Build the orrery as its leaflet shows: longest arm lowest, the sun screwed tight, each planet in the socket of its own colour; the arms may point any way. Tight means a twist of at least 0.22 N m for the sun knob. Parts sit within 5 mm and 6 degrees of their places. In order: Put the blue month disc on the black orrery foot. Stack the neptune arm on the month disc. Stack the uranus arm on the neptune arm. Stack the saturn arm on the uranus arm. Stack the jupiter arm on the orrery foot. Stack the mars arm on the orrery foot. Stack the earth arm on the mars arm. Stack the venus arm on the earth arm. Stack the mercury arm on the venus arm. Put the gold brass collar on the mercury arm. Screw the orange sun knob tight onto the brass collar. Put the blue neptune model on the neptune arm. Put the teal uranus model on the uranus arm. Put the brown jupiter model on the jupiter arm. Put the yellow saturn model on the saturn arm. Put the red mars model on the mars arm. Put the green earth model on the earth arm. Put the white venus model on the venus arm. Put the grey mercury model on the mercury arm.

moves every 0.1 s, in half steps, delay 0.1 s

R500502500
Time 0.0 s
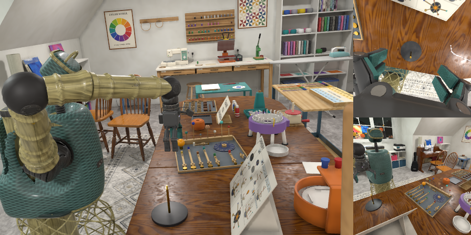C519 R487621509500600500484500401112e395544435

R499498501
R499490501e499488501
R501478501e500474500
R501468501e500462500
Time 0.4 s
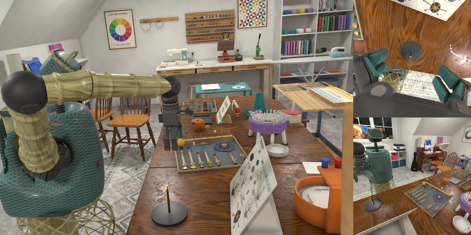C519 R487618509500600500484500401112e394541435

R499460501e499456501
R499452501e496454502
R499448501e494454503
R500456500e497456503
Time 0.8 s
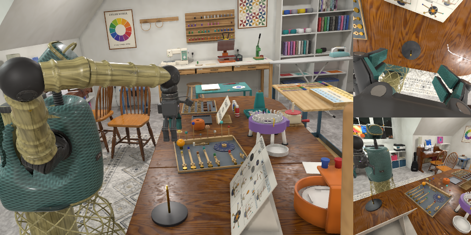C519 R487606509500600500484500401112e394532435

R500460500e499458501
R501464501e500460500
R500464503e500460500
R499464501e500458500
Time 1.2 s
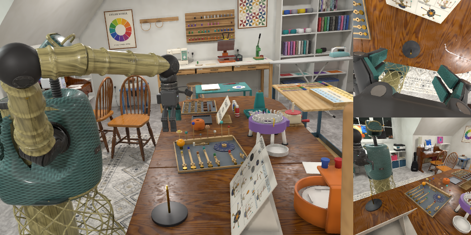C519 R487599509500600500484500401112e394523435

R500458500e497456500
R500460500e499456501
R500460500e499456501
R499460501e499456501
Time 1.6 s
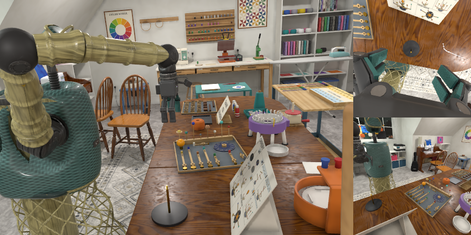C519 R487590509500600500484500401112e394513435

R499458501e499456501
R499460501e500458500
R501460501e500458500
R501462501e499458501
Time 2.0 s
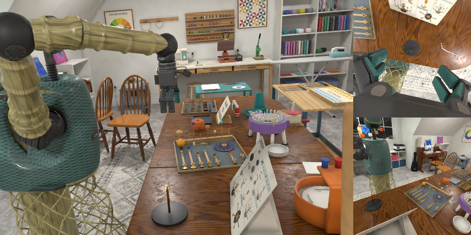C519 R487580509500600500484500401112e394504435

R500464500e499458501
R499472501e501460499
R499482501e503470497
R500494500
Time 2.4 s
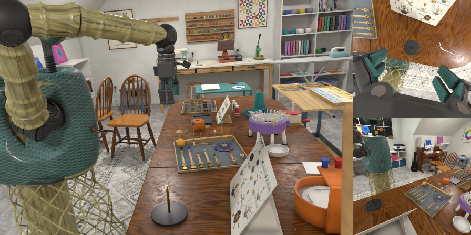C519 R487574509500600500484500401112e395496435

hold
hold
R500498503
hold
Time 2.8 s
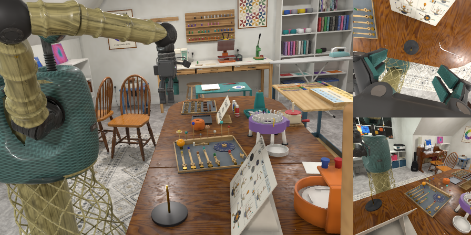C519 R487574509500600500484500401112e395496435

hold
B500500503
B500500508
B500500515
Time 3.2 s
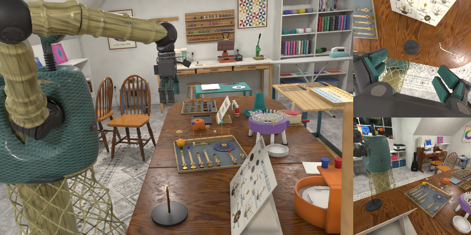C519 R488573511500600500485500401112e396496436

B500500521
B500500527
R500502503 B500500533
B500500539
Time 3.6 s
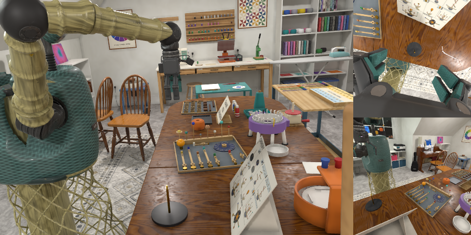C519 R492574523500600500493500400112e407496440

B500500545
B500500550
R500502503 B500500555
B500500560
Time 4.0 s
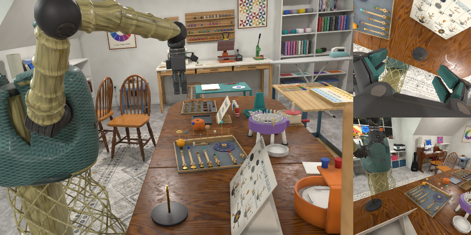C519 R498574546499600500507500400112e426496452

B500500565
R500500503 B500500569
B500500572
R500502503 B500500575
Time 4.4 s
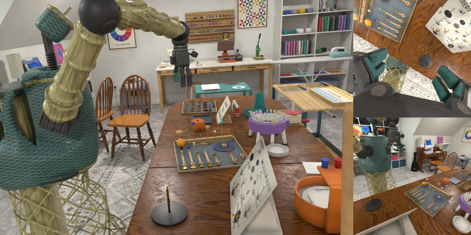C519 R501573583499600500531500405112e449496472

B500500578
B500500580
B500500582
B500500584
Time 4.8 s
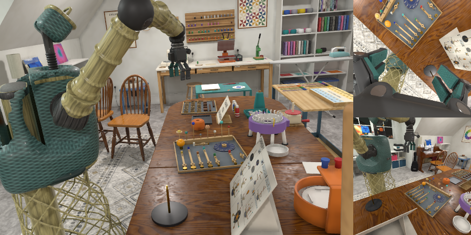C519 R495574617499600500550500413112e471496501

B500500585
B500500585
B500500585
B500500584
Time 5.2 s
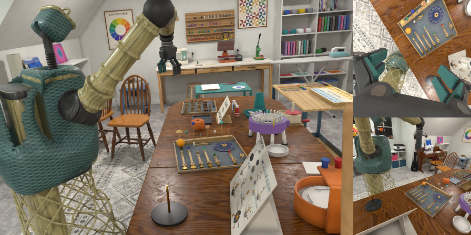C519 R479574655499600500571500429112e485496536

B500500583
B500500582
B500500580
B500500578
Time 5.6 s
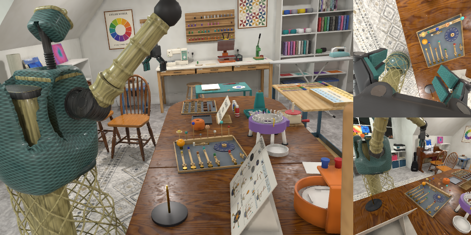C519 R455574686500600499586500449112e490496573

B500500575
B500500571
B500500567
B500500564
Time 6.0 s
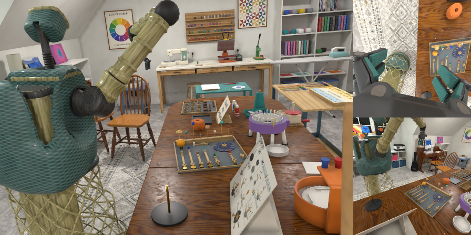C519 R424574710500600499596500471112e487496605

B500500559
B500500554
B500500549
R500500497 B500500544
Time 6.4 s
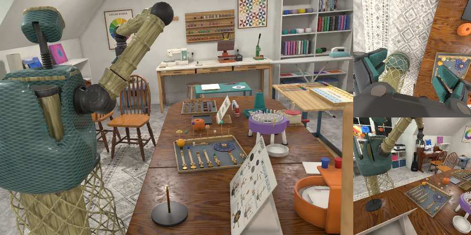C519 R401574721500600499599500487112e479496629

B500500538
R501502499 B500500532
B500500526
B500500520
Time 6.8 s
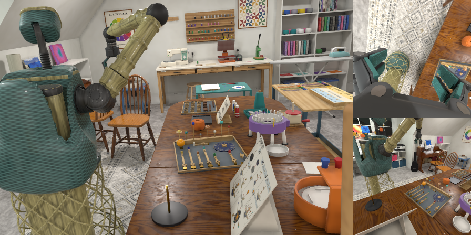C519 R389574726500600499600500495112e473496642

B500500514
R501502499 B500500507
B503500500
B512500492
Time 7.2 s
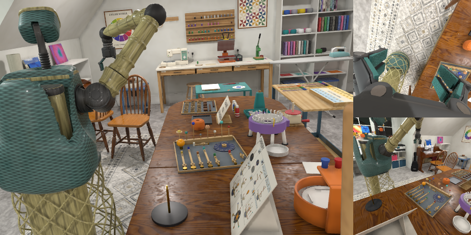C519 R385573727500600500600500498112e472496646

B525500482
B537499474
R502506507 B547499467
B554498462
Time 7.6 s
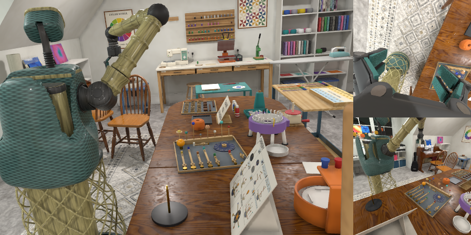C519 R399574741500600500599500489112e477496652

R501500499 B559498458
B561498459
B560498459
B556498462
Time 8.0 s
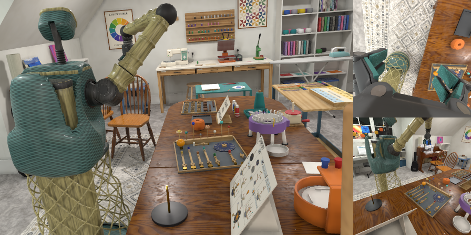C519 R419574756500600499598500478112e488496659

B548498468
B538499475
R496500496 B525499484
R493500499 B512500492
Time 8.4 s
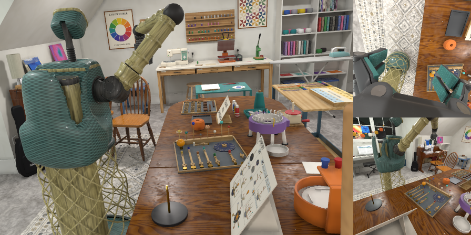C519 R435574767499600499595500470112e495496664

B504500495
B501500489
B500500478
B500500469
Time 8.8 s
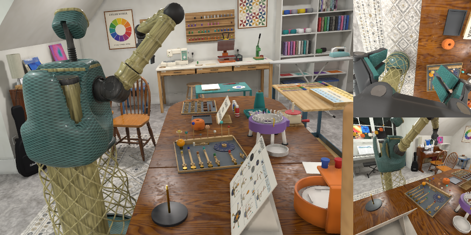C519 R439574764500600499594500467112e497496660

R503502497 B500500460
B501500451
R500500497 B501500444
B501499437
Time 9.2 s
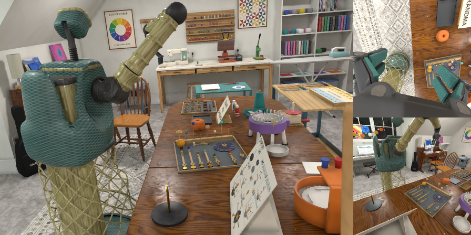C519 R461574748500600500588500452112e499496639

B502499431
B503499427
R499502499 B502499424
B502499421
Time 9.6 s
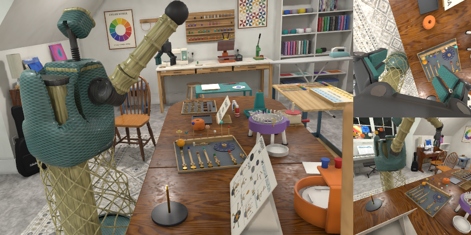C519 R482574725499600500577500436112e498496607

R499500499 B503499419
B503499419
B502499421
B502499423
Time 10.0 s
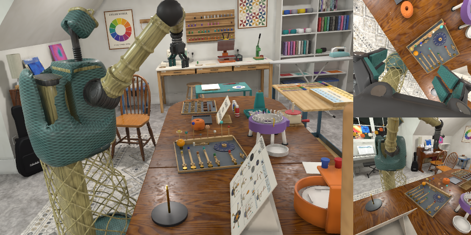C519 R501574691499600500559500419112e488496573

B502499426
B502499431
B501499438
B501499444
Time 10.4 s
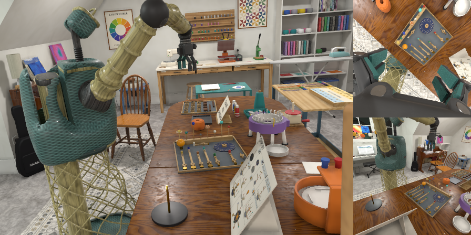C519 R511574656499600500539501408112e473496547

R497502503 B501499451
B501499460
R499502504 B501499469
B500499478
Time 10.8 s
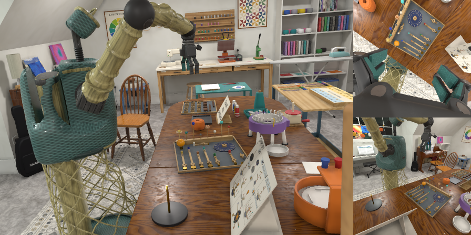C519 R513574639499600500528500404112e462496533

B500499488
R499502504
R502502504
hold
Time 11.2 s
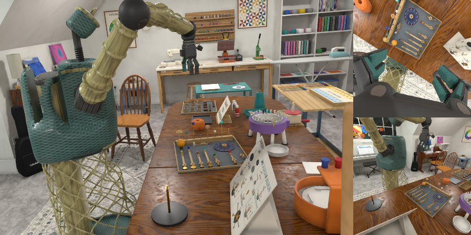C519 R513574637499600500526500404112e460496531

hold
hold
R501492501 B500500500
R503484503499502501460
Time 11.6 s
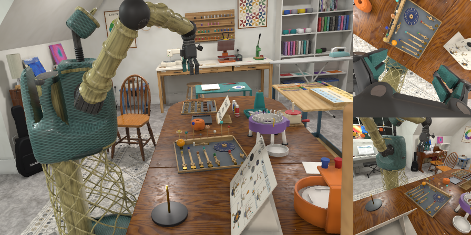C519 R513573637499600500526500404112e460496531

R506494508499504504460
R515514513499508504460
R528544520498512509460
R537568525498516514480e549518545
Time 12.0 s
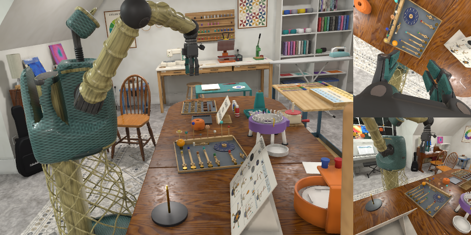C519 R516575640495600499521500402057e463495536

R542584531498518517500e560530550
R547590532498520517500e565534554
R545590533499522516500e563538555
R545590533499522516500e560542553
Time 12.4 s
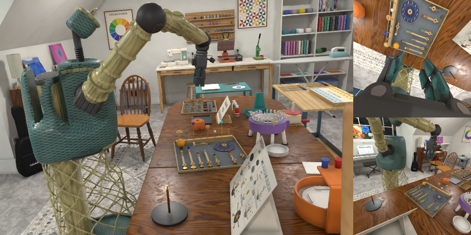C519 R526594646482598499506500400050e477503548

R545590533501520517500e560548550
R547590535501522517500e560554547
R548590533502522515500
R545590533504522517500
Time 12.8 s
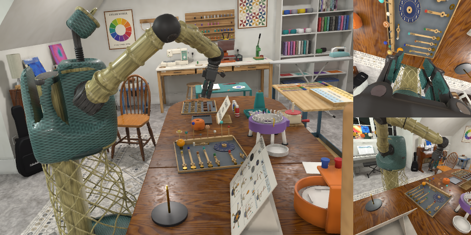C519 R538616655467594504488500401050e490515560

R545590533504522517500e554572539
R547590535505520515500
R547592535505520515500
R545592533506522514500
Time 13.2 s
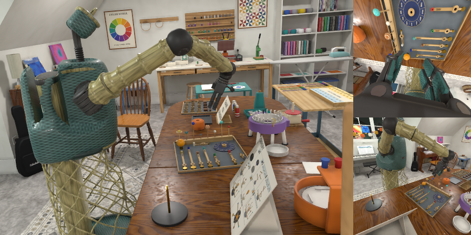C519 R548635662456589512473499404050e502531570

R540592531506520514500e539584528
R537594528508518512500e537586525
R532600524506516511500e531584526
R528602520505512507500e526582521
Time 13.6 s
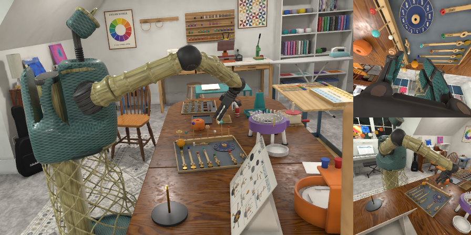C519 R555656668450584521461499408050e510551577

R521604516504510504500
R516602512503508503500
R510596507501504501500
R504584504503502500500
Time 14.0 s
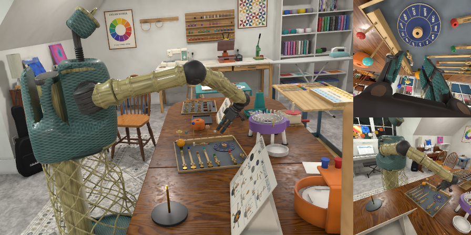C519 R558675670448582524457499410050e514567582

R501558501e506538503
R500530500
R500512500
hold
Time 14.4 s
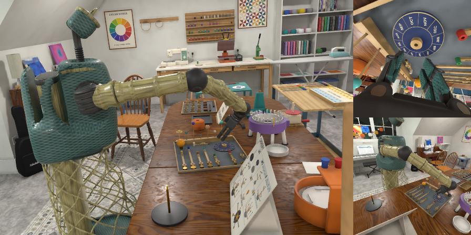C519 R558683670448582525457500410050e515573583

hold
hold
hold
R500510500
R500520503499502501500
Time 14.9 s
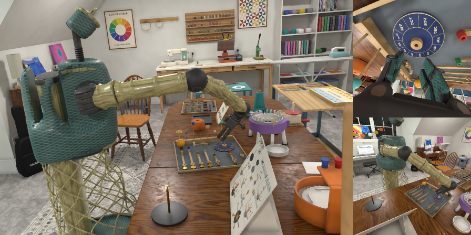C519 R558684670449582525457501410050e515573583

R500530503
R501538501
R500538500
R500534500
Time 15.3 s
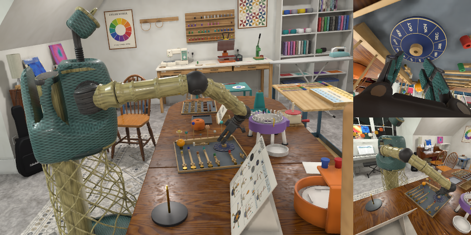C519 R559691670448582525456500410050e516578586

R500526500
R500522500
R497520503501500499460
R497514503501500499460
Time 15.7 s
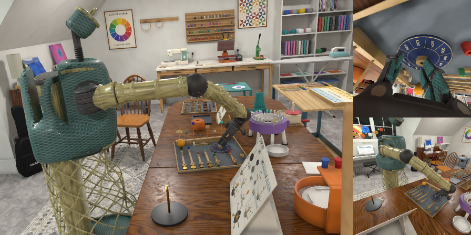C519 R559693670448582525456499410050e516580587

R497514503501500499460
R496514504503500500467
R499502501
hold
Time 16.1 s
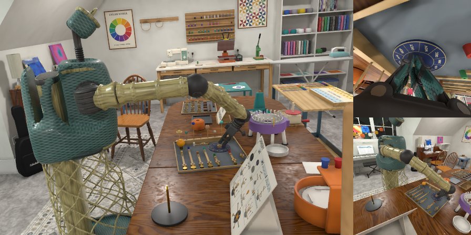C519 R558695670448582525456499410000e516581587

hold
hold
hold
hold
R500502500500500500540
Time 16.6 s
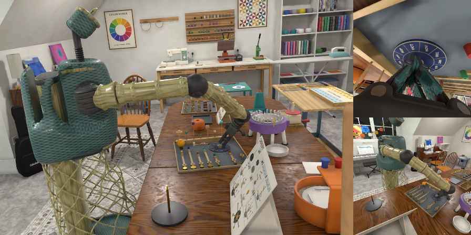C519 R558695670449582525456500410000e516581587

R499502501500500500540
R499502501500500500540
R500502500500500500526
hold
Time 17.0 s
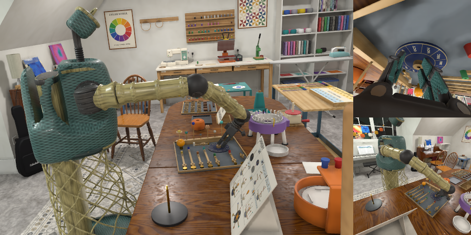C519 R558695670448582525456500410050e516581587

hold
R499496501
R499486501
R500472500e498478487
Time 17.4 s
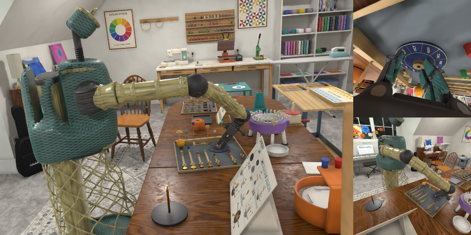C519 R558693670448582525456500410050e516579586

R500460500e498474485
R500460500
R499472501
R500486500
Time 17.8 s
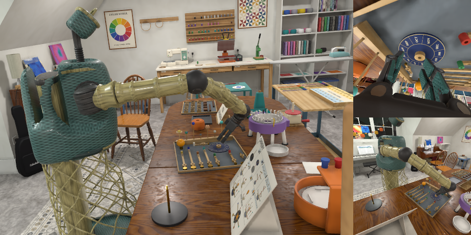C519 R559685670449582526456500410050e515574584

R500498500
hold
hold
hold
hold
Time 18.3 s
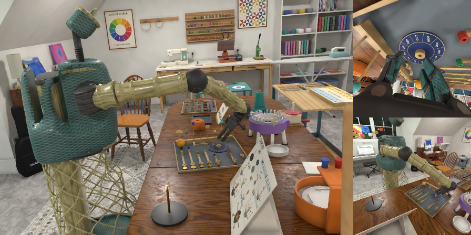C519 R559685670448582525456500410050e515574584

hold
hold
R499504501
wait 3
R499492499
R493482499
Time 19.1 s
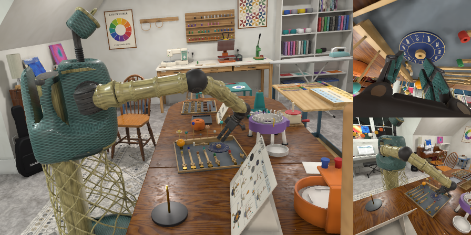C519 R558685670448582525456500410050e515574584

R481480497
R469486496
R463502493
R464514495
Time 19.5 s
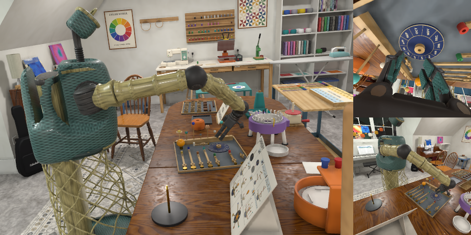C519 R553682669449582525456500410050e514569580

R476520497
R490518499
R497512500500498500500
Re500502494
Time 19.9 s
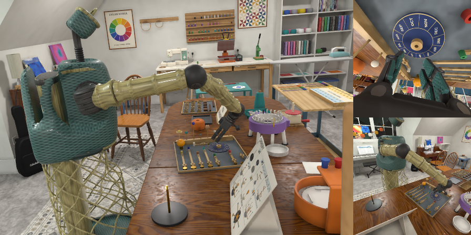C519 R549685669449582525456500410050e514569579

hold
hold
hold
R500514500
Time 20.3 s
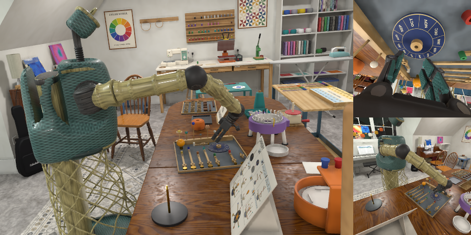C519 R549685669449582525456500410050e515570579

R500526500
R500536500
R500538500
R500534500
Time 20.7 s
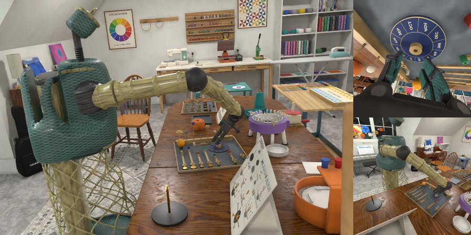C519 R550690668448582525456500410050e515574581

R500524500
R500514500
hold
hold
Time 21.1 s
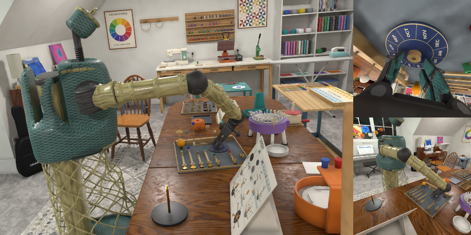C519 R550695668448582525456500410050e515576581

R499500501500500500460
R499502501500500500460
R500502500500500500460
R500502500500500500464
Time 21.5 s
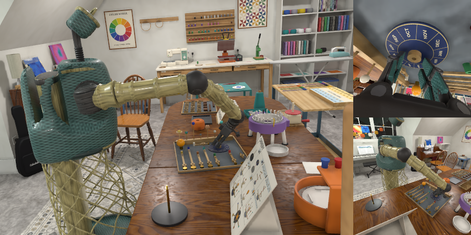C519 R549695669448582525456500410030e515576581

hold
hold
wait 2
R500488500
R497470497e497476486
